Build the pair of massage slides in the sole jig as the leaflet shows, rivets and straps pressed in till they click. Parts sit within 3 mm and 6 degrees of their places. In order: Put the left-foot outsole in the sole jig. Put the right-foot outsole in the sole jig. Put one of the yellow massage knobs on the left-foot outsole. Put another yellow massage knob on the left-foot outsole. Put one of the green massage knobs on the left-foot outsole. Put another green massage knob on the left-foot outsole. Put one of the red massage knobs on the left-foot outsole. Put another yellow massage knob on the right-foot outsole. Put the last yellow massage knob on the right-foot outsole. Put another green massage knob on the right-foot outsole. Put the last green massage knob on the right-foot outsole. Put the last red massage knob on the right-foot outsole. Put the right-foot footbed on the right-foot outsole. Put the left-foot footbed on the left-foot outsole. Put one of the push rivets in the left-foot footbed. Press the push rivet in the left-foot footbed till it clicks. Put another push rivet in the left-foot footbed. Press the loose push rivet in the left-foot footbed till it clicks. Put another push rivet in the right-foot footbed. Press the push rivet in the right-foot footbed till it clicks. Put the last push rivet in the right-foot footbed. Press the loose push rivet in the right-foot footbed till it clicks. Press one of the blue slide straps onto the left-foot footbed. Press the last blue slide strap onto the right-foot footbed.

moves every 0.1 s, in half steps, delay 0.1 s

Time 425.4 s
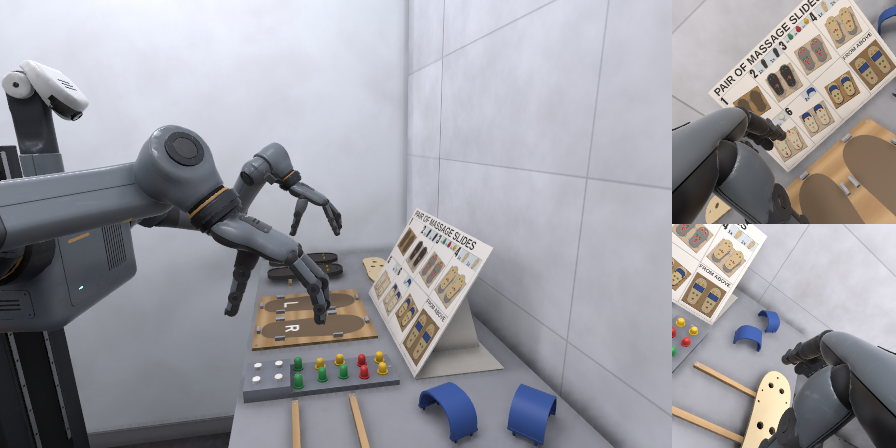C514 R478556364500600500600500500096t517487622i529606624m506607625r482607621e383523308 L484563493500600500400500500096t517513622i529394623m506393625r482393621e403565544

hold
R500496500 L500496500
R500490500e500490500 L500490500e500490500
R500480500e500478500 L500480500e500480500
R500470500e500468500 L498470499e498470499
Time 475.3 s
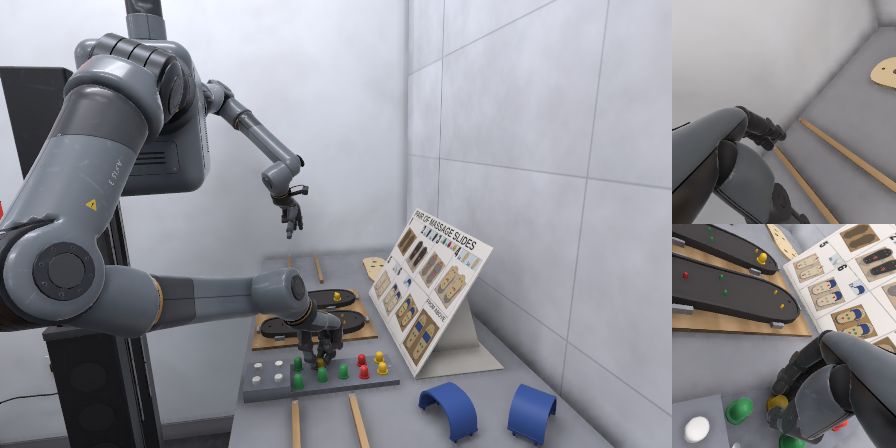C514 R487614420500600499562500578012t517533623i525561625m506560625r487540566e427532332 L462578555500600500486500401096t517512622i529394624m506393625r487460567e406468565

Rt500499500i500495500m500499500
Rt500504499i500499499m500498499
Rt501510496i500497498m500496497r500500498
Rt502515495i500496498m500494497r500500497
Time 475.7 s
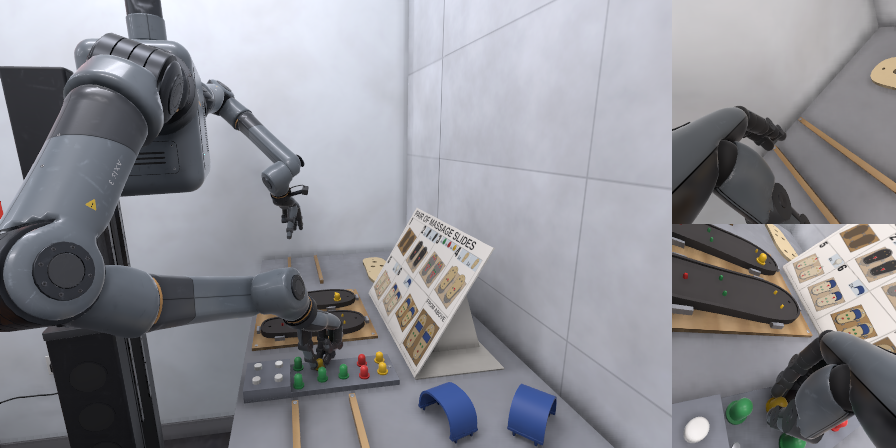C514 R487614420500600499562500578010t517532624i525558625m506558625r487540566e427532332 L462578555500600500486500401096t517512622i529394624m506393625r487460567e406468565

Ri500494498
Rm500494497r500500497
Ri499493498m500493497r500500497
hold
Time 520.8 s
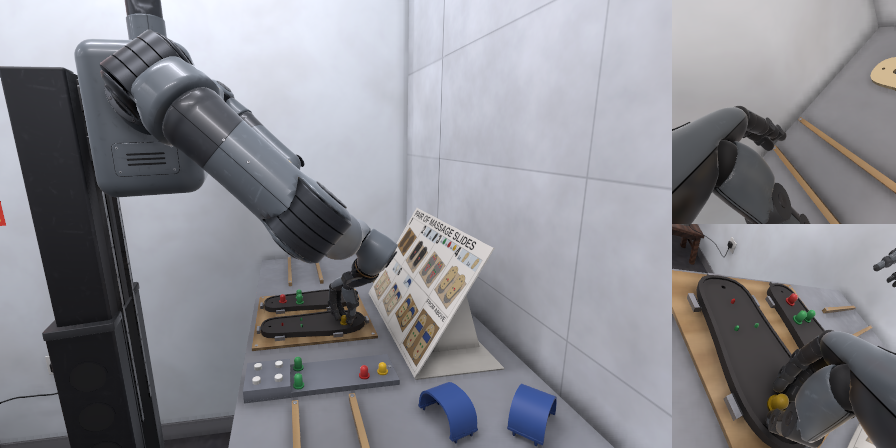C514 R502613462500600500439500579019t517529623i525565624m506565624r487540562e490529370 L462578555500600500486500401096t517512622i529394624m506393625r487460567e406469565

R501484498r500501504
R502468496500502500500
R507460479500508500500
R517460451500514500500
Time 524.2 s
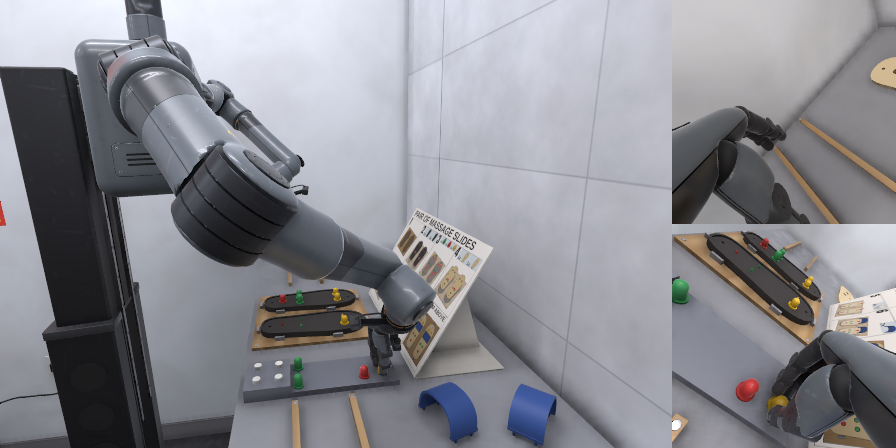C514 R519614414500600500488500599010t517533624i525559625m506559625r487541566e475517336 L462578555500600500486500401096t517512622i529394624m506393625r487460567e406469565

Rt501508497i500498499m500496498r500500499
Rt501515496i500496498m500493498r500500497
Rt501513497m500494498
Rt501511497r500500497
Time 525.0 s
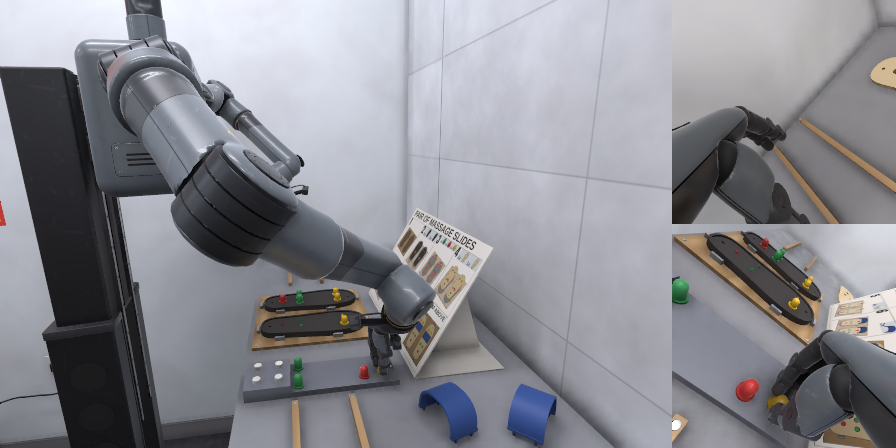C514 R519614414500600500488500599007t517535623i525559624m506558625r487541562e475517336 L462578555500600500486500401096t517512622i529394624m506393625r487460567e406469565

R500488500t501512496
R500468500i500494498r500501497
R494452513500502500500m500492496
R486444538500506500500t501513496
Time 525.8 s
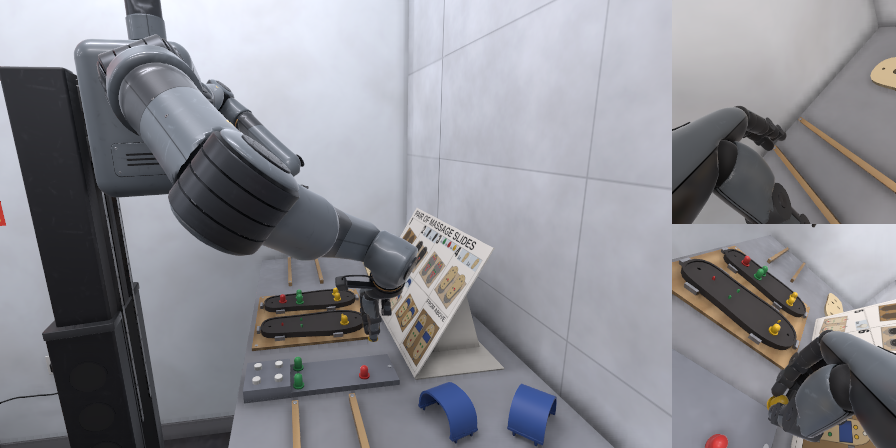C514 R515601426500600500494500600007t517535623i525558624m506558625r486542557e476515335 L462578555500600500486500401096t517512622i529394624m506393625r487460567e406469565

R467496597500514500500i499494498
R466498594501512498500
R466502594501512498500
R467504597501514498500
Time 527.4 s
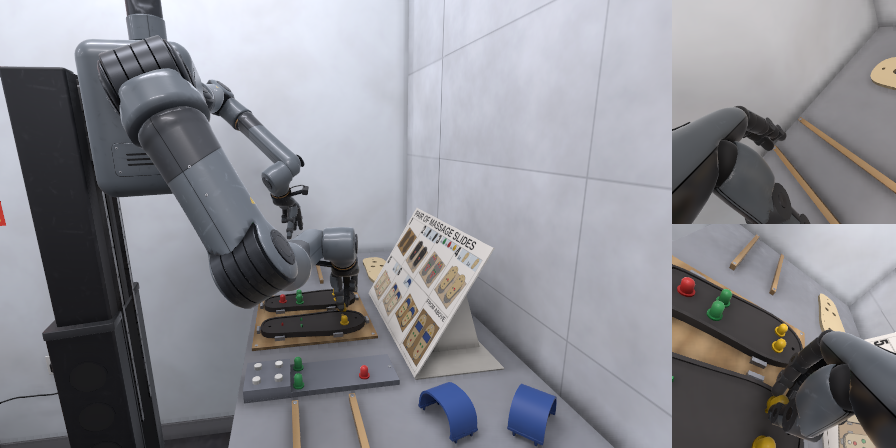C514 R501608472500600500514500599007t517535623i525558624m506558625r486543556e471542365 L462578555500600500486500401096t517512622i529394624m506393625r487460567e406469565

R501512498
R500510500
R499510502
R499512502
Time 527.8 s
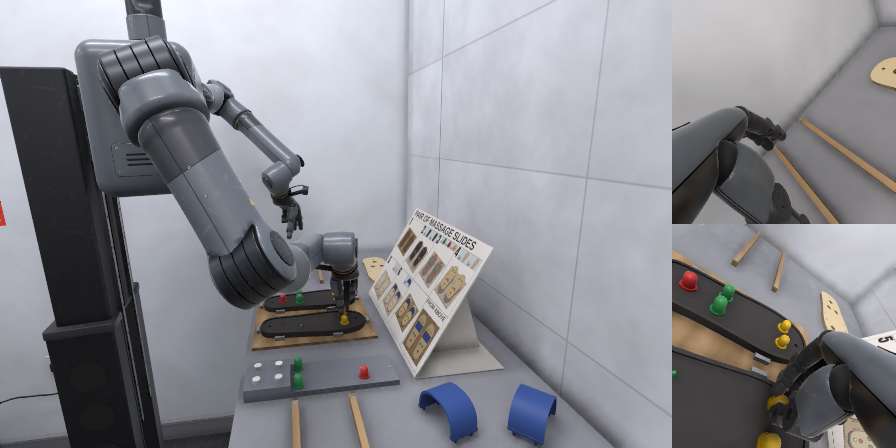C514 R501611472500600500514500599007t517535623i525558624m506558625r486543556e471542366 L462578555500600500486500401096t517512622i529394624m506393625r487460567e406469565

R499510502
R500506500
hold
hold
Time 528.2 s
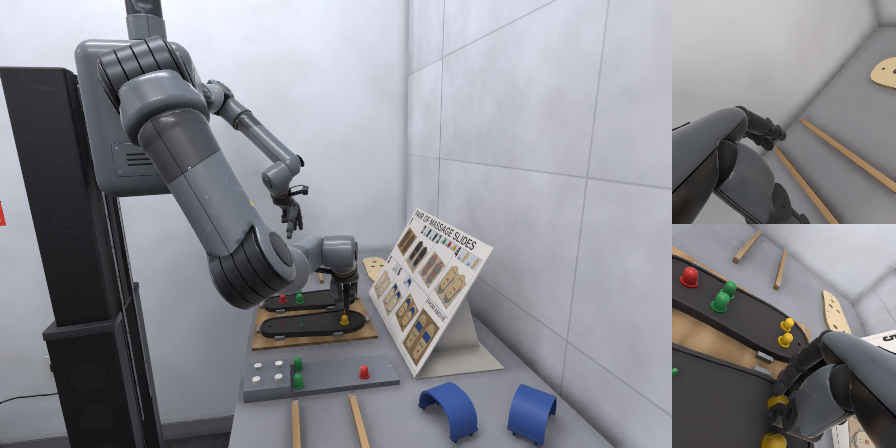C514 R501613472500600500514500599007t517535623i525558624m506558624r486543556e471543367 L462578555500600500486500401096t517512622i529394624m506393625r487460567e406469565

R500500500
hold
hold
hold
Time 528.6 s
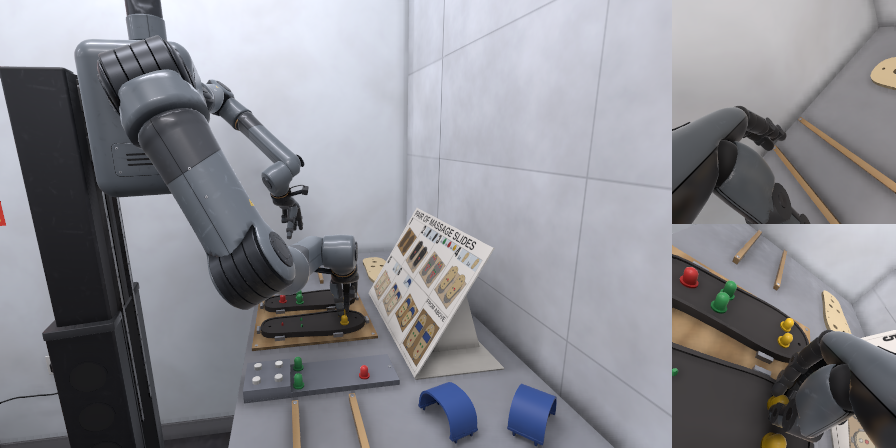C514 R500613472500600500514500599007t517535623i525558624m506558624r486543556e471543367 L462578555500600500486500401096t517512622i529394624m506393625r487460567e406469565

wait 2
Rt500508498i500496499m500495498
Rt500501500i500499500m500499500
Rt500499500i500501500m500501500
Rt500499500i500502500m500502500
Rt500498500i500503500m500502500
Rt500498500i500503500m500503500
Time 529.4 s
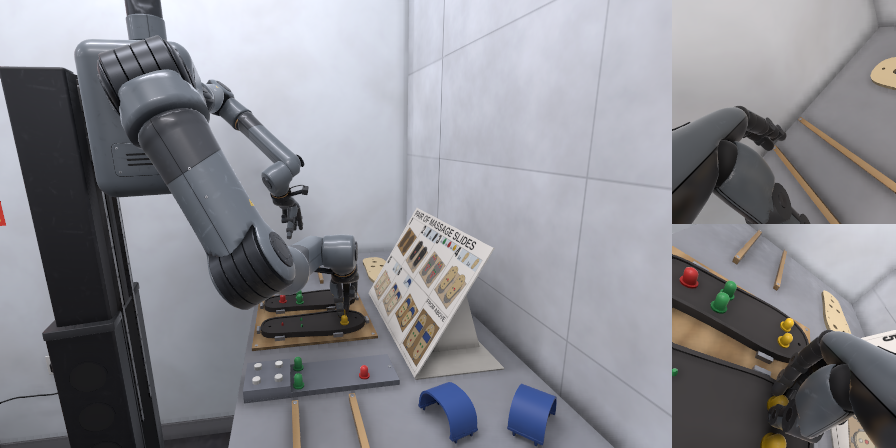C514 R500613472500600500514500599009t517533624i525559624m506559625r486543556e471543367 L462578555500600500486500401096t517512622i529394624m506393625r487460567e406469565

Rt500496500i500504500m500504500
Rt500497500i500502500m500504500r500499502
Ri500502500r500499505
Rt500499500r500499505
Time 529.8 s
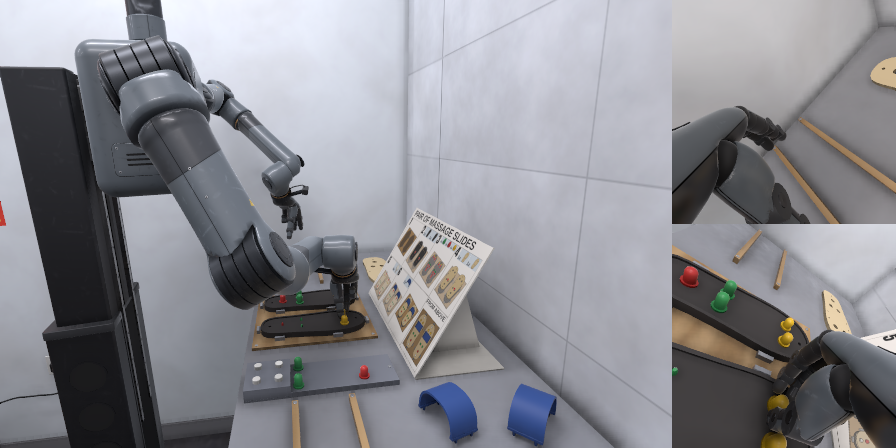C514 R500613472500600500514500599017t517530624i525563624m506564625r486542557e471543367 L462578555500600500486500401096t517512622i529394624m506393625r487460567e406469565

R500498500i500501500r500499505
Rt500499500r500499505
R501488498r500499505
R500468496i500501500
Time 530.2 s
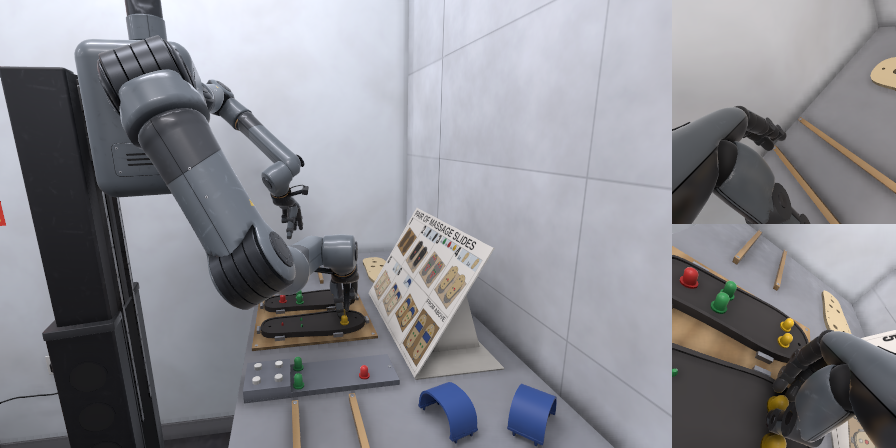C514 R500613472500600500514500599019t517529623i525564624m506565625r487541563e471543367 L462578555500600500486500401096t517512622i529394624m506393625r487460567e406469565

R491454481
R478454451
R465466424
R459482408
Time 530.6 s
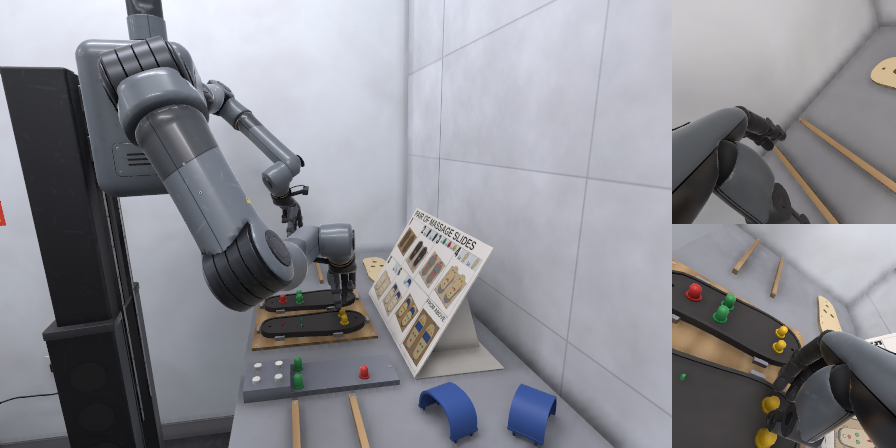C514 R499605469500600500514500599020t517529623i525565624m506565625r487540566e470540359 L462578555500600500486500401096t517512622i529394624m506393625r487460567e406469565

R455492402
R454498400
R455500402
R455502402
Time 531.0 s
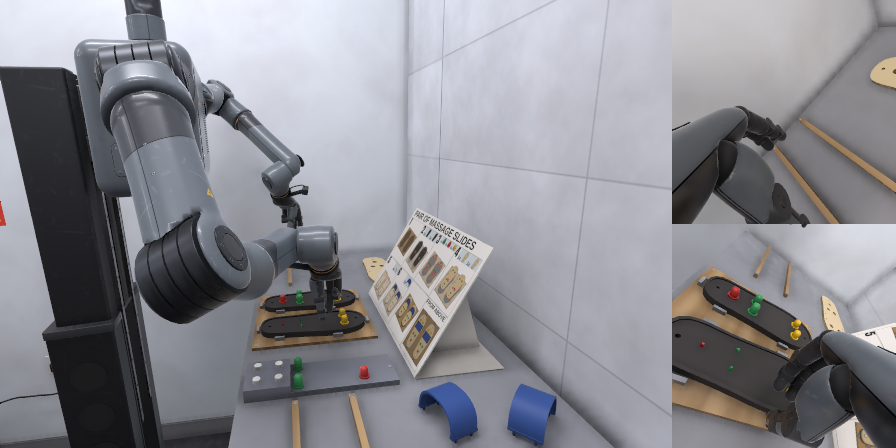C514 R488601446500600500514500599020t517529623i525565624m506565625r487540567e460533340 L462578555500600500486500401096t517512622i529394624m506393625r487460567e406469565

R458506406
R459512413
R467518429
R480526456
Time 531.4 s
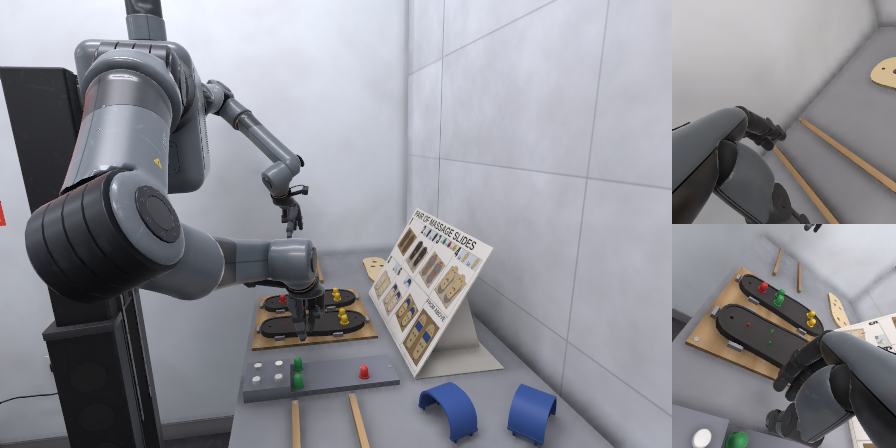C514 R479602426500600500514499599020t517529623i525565624m506565625r487540567e450519325 L462578555500600500486500401096t517512622i529394624m506393625r487460567e406469565

R492526479
R497516492
hold
hold
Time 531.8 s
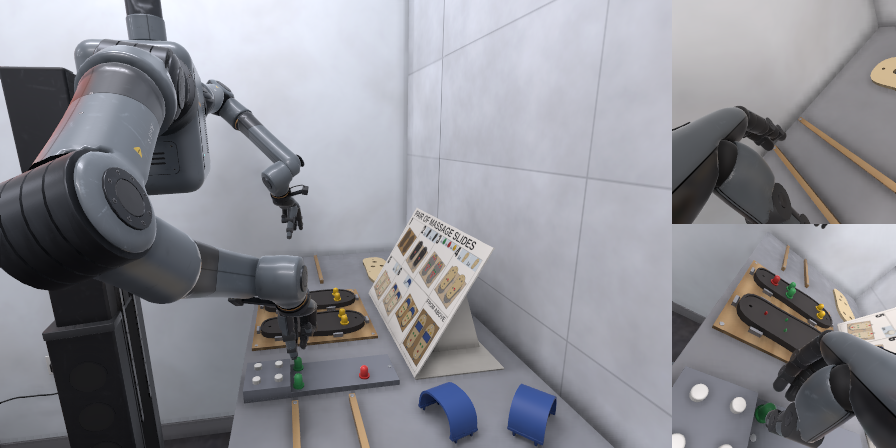C514 R476607420500600500514500599020t517529623i525565624m506565625r487540567e447516322 L462578555500600500486500401096t517512622i529394624m506393625r487460567e406469565

hold
R500514500
R501530498
R501532498
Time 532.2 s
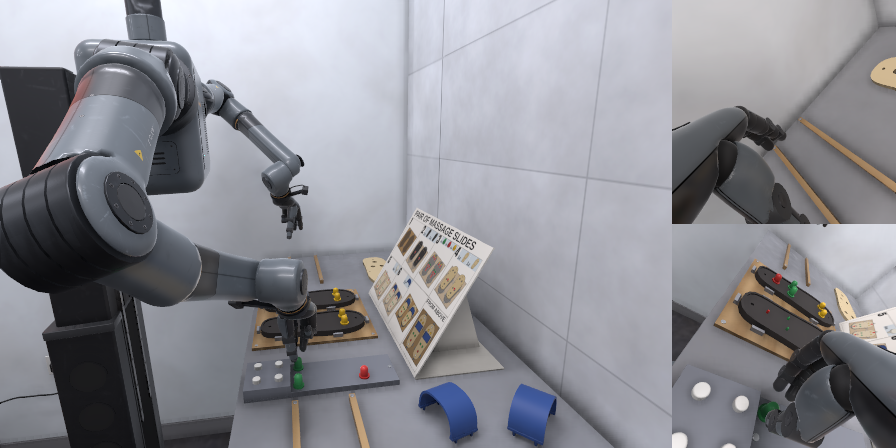C514 R476609419500600500514500599020t517529623i525565624m506565625r487540567e447517323 L462578555500600500486500401096t517512622i529394624m506393625r487460567e406469565

R500526500
R500516500
hold
hold
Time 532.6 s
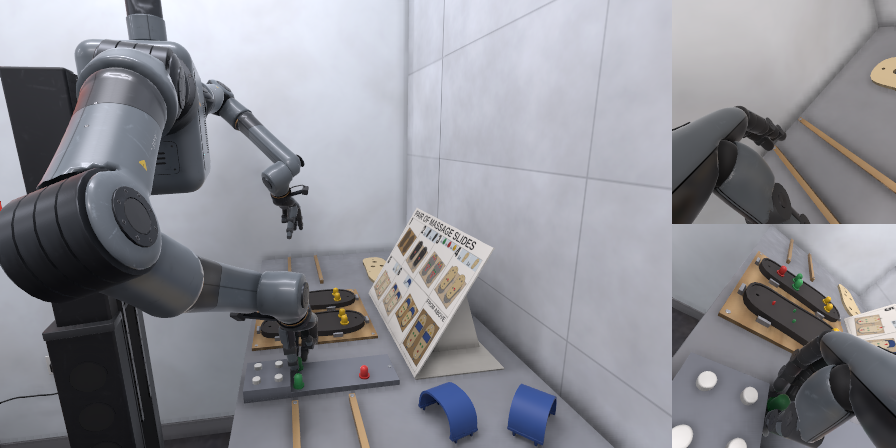C514 R476614419500600500514500599020t517529623i525565624m506565625r487540567e447520324 L462578555500600500486500401096t517512622i529394624m506393625r487460567e406469565

hold
Rt500505500i500496500m500495500
hold
Rm500495500
Rt500504500i500496500m500494500
Rt500504500i500496500m500494500
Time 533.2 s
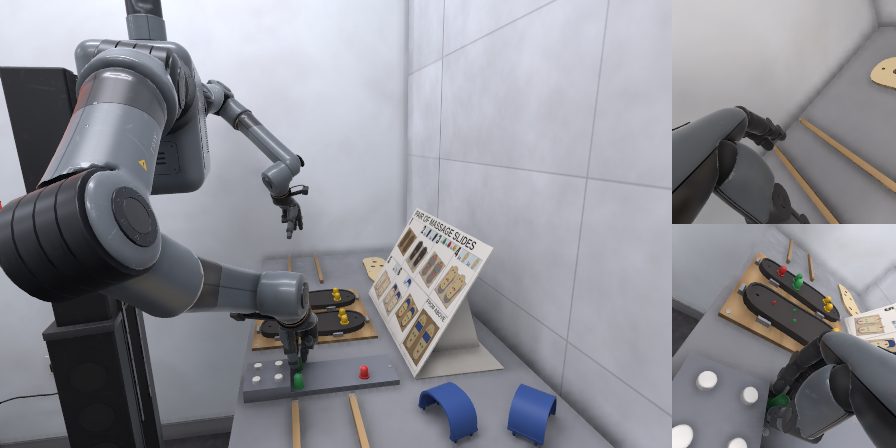C514 R476614419500600500514500599012t517533624i525562624m506560625r487540567e447520324 L462578555500600500486500401096t517512622i529394624m506393625r487460567e406469565

Rt500499500m500500499
Ri500496500m500501499
Rt500507498i500499499m500495498
Rt501514496i500497498m500492497r500500497
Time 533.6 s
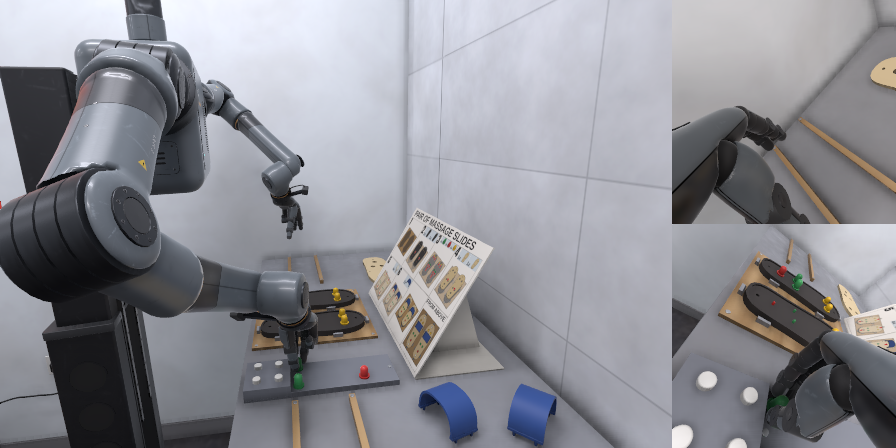C514 R476614419500600500514500599011t517532624i525559625m506559625r487540567e447520324 L462578555500600500486500401096t517512622i529394624m506393625r487460567e406469565

Rt501512497i500498499m500493498
Rt501512497i500497499r500500497
Ri500496499m500493497r500500497
Rr500500497
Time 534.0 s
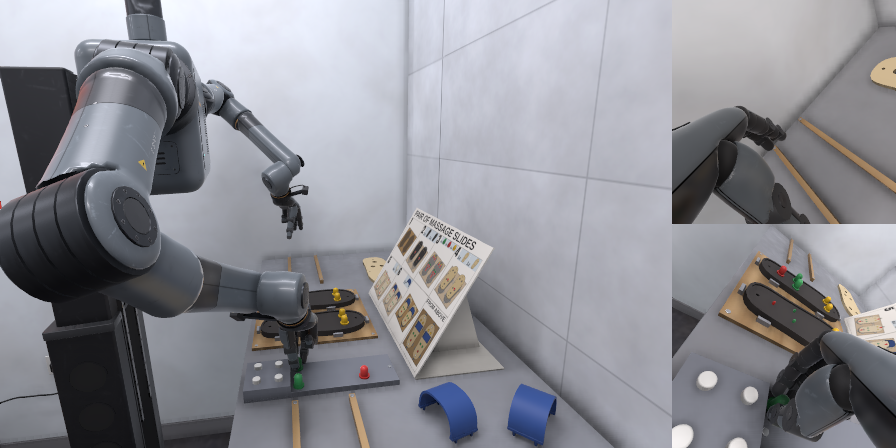C514 R476614419500600500514500599007t517535624i525559624m506558625r487540564e447520324 L462578555500600500486500401096t517512622i529394624m506393625r487460567e406469565

Rm500492497r500500497
Rr500500497
R500490500
R499470502r500501497
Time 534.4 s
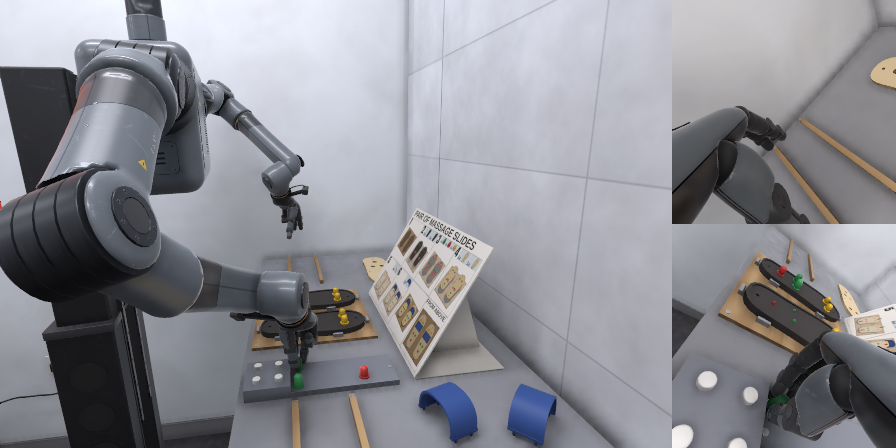C514 R476614419500600500514500599007t517535624i525559624m506558625r487540561e447520324 L462578555500600500486500401096t517512622i529394624m506393625r487460567e406469565

R499456517
R498452545
R498458571498502499500r500501499
R498474591
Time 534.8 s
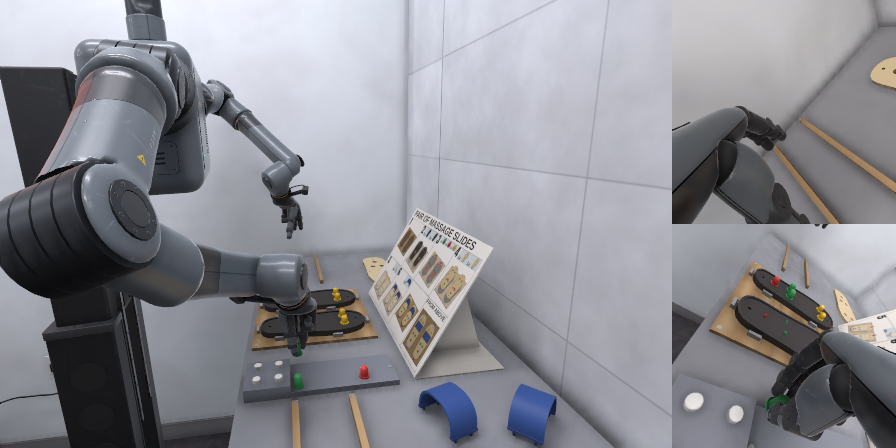C514 R476605424500600500514500599007t517535624i525558624m506558625r487541557e448519324 L462578555500600500486500401096t517512622i529394624m506393625r487460567e406469565

R498490600
R497498599
R496504596t500512496m500492496r500501500
R496512585t500513496i500495499m500491496
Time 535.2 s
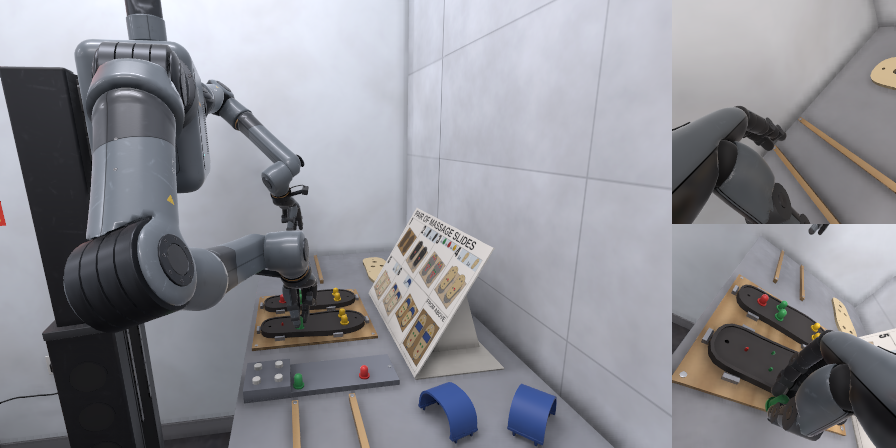C514 R475602445500600499515501599007t517535624i525558624m506558625r487542557e450535338 L462578555500600500486500401096t517512622i529394624m506393625r487460567e406469565

R496520564t501515495i500494498m500490495
R498526536
R500522515
R498512504t500513496i500496499m500491496
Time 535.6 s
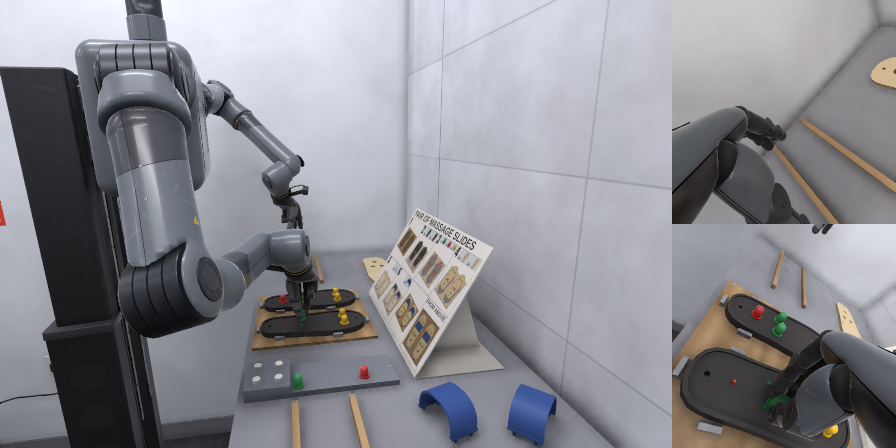C514 R475606459500600499514501599007t517535624i524558624m506558625r486543557e451544351 L462578555500600500486500401096t517512622i529394624m506393625r487460567e406469565

R498502499502500501500t500511496i500497499m500492496
hold
hold
R499502502t500511497
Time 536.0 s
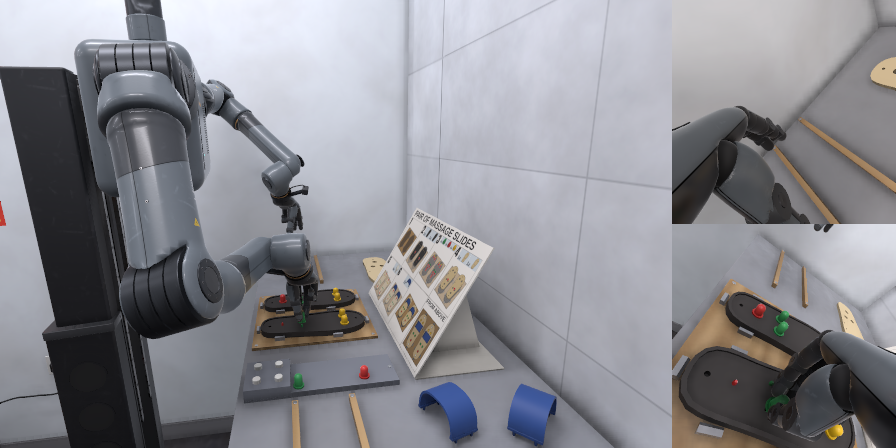C514 R475608460500600499514501599007t517535624i525558624m506557625r486543557e451544351 L462578555500600500486500401096t517512622i529394624m506393625r487460567e406469565

R499506502
R497510501
R498512499
R500512500
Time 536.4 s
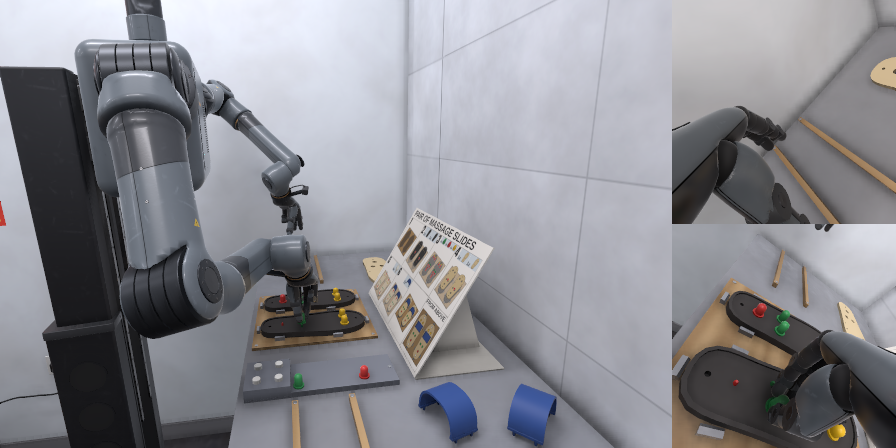C514 R474609460500600500514500599007t517534624i525558624m506557625r486543557e451544352 L462578555500600500486500401096t517512622i529394624m506393625r487460567e406469565

R500510500
R502510501
R502508501
R500504500
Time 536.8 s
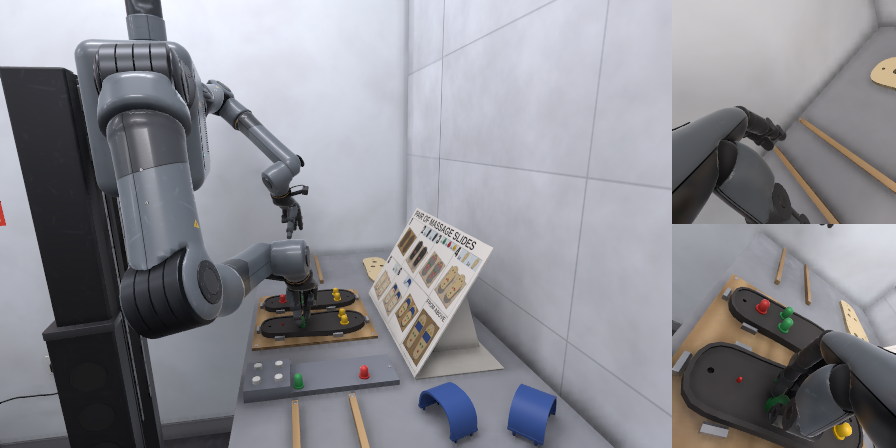C514 R475612460500600500514500599007t517534624i525558624m506557625r486543557e450545352 L462578555500600500486500401096t517512622i529394624m506393625r487460567e406469565

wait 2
Rt500509497i500498499m500494497
Rt500503499i500499500m500498499
Rt500499500i500501500m500501500
Rt500499500i500501500m500501500
Rt500498500i500502500m500502500
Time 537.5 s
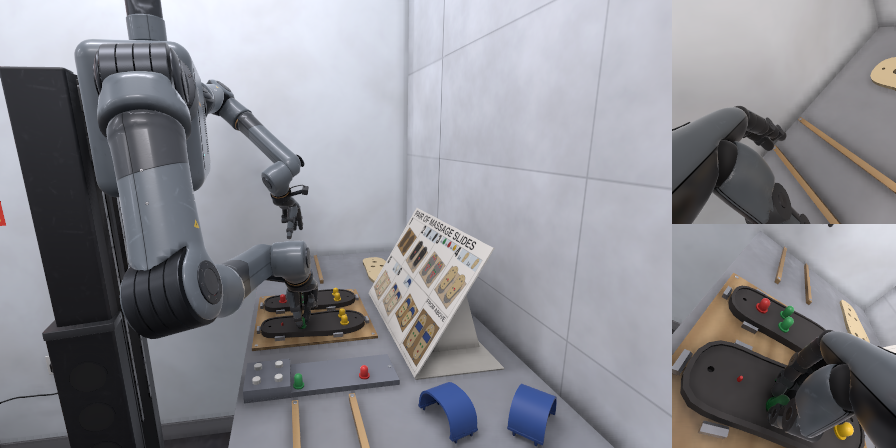C514 R475612460500600500514500599008t517534624i525558624m506558625r486543557e450545352 L462578555500600500486500401096t517512622i529394624m506393625r487460567e406469565

R500500500t500498500i500503500m500502500
Rt500495500i501506500m500507500r500499501
Rt500496500r500499505
Ri500503501m500504500r500497507
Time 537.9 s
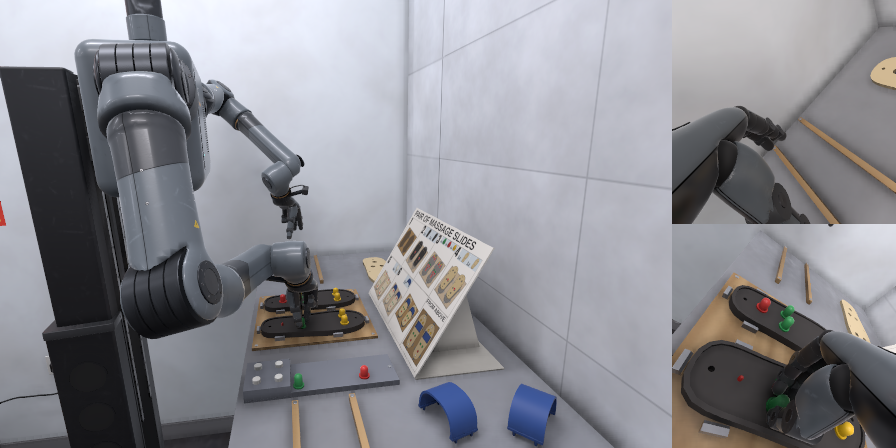C514 R475612460500600500514501599015t517531624i525562624m506561625r486543557e450545352 L462578555500600500486500401096t517512622i529394624m506393625r487460567e406469565

Rr500498507
Rt500501500r500499505
R500498500r500500503
R500494500
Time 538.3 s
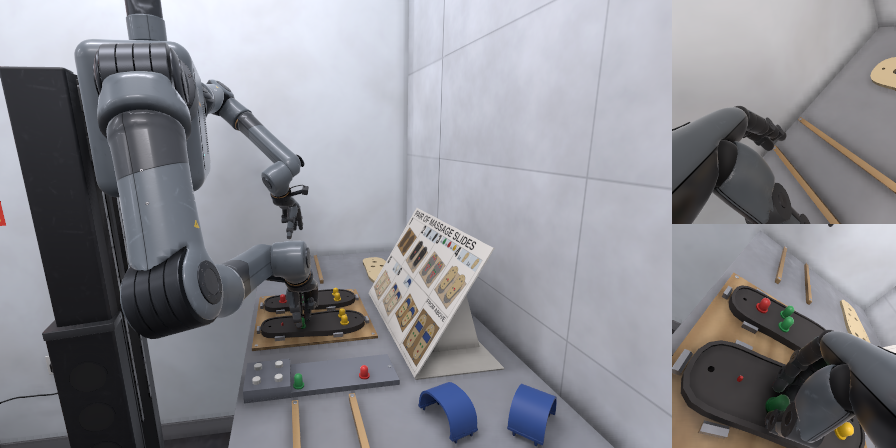C514 R475612460500600500514500599021t517528624i525565625m506565625r487540565e450545353 L462578555500600500486500401096t517512622i529394624m506393625r487460567e406469565

R501478498r500500501
R500460489
R502458460
R504464430
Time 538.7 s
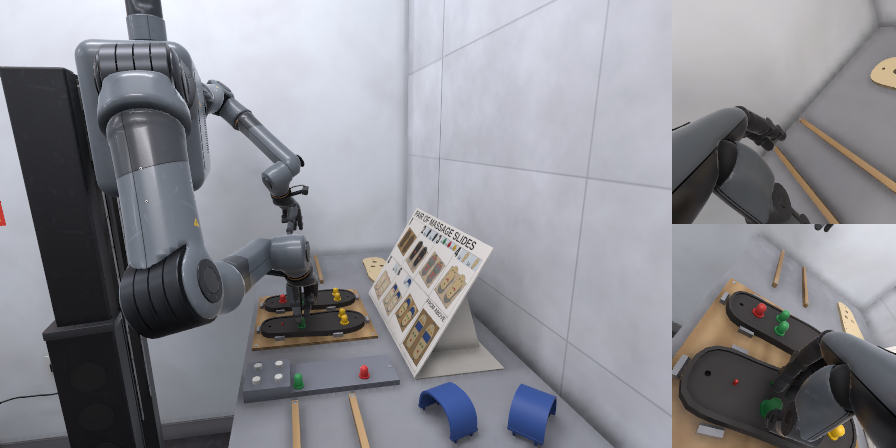C514 R475609460500600500514500599020t517529624i525565625m506565625r487540566e451544351 L462578555500600500486500401096t517512622i529394624m506393625r487460567e406469565

R507476409
R506490400
R507498398
R507500398
